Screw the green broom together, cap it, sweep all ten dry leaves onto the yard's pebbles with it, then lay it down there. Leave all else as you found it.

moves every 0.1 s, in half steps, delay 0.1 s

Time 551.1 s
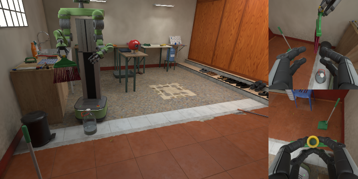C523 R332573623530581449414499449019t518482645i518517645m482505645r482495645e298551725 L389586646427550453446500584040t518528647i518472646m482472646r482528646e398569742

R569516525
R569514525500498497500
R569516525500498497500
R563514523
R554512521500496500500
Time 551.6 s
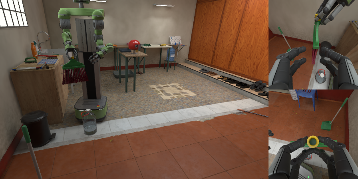C523 R350578629531581450415500447019t518482645i518517645m482505645r482495645e302552728 L389586646427550453446500584040t518528647i518472646m482472646r482528646e398569742

R538506515
R523504509
R508502506
R502498504
hold
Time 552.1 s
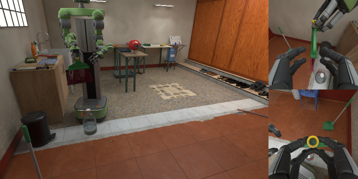C523 R359580632532581451416500446019t518482645i518517645m482505645r482495645e304553728 L389586646427550453446500584040t518528647i518472646m482472646r482528646e398569742

hold
R498498503
hold
hold
L500498503
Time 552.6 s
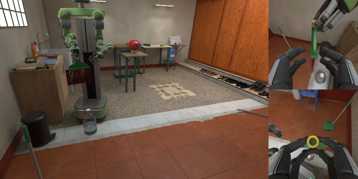C523 R360580632532581451416500446019t518482645i518517645m482505645r482495645e304553728 L389586646427550453446500584040t518528647i518472646m482472646r482528646e398569742

hold
hold
hold
L492502501498500499500t500498500i500502500m500502500r500498500
L486506500497498498500t500494498i500508498m500508498r500492498
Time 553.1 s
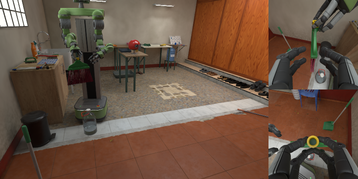C523 R360580632532581451416500446019t518482645i518517645m482505645r482495645e304553728 L390586646427550453446500584040t518528647i518472646m482472646r482528646e398569742

L475510497493498495500t500498500i500502500m500502500r500498500
L469516492492498494500
Re502508497 L463518486492498497500t500502501i500497501r500503501e493504507
L463520483494498498500
L464522482
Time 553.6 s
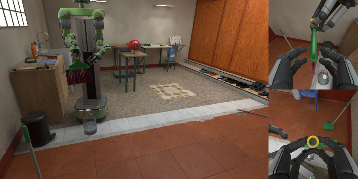C523 R359580632532581451416500446019t518482645i518517645m482505645r482495645e304553728 L384590644429550450445506583035t518525647i518475646m482475646r482525646e396570744

L467520481
L470520481
L471518482
L477514488
L485506494
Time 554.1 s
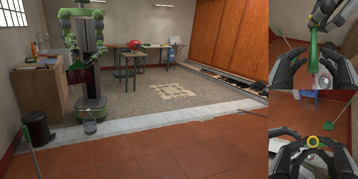C523 R360580632532581451416500446019t518482645i518517645m482505645r482495645e304554727 L375595638430550449445507583036t518526647i518474646m482475646r482526646e395572743

L492502497
hold
hold
L500498503t500497500i500502500m500502500r500498500
Lt500495500i500505500m500504500r500495500
Lt500495500m500504500
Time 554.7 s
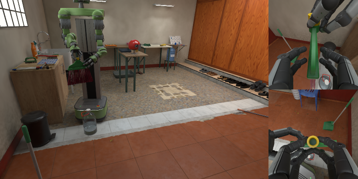C523 R359580632532581451416500446019t518482645i518517645m482505645r482495645e304554727 L374597637430550449445507583035t518525647i518474646m482475646r482526646e395572743

Lt500495500i500505500m500504500r500495500
Lt500495500i500505500m500504500r500495500
Lt500495500i500505500m500499500r500501500
Lt500495500i500505500m500499500r500501500
Lt500495500i500505500
